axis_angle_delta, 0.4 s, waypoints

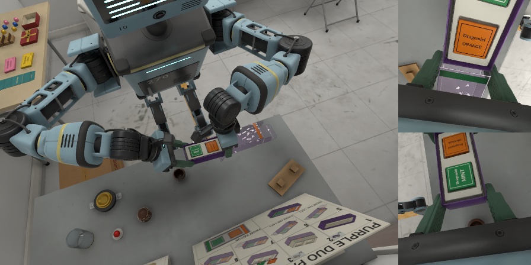R 490 -64 163, 6 68 -73, 99 -11 -2, 58. L 505 61 152, 0 4 -100, -99 12 0, 62. Camera 807 -90 785, -51 13 -85, 38 92 -9

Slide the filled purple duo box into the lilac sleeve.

right position: -0.2 -0.4 -0.1; rotation: 0.99 -0.09 -0.09 1.8; gripper: 4.8
left position: 0.0 0.0 0.0; rotation: -0.98 -0.18 0.00 1.0; gripper: 5.4
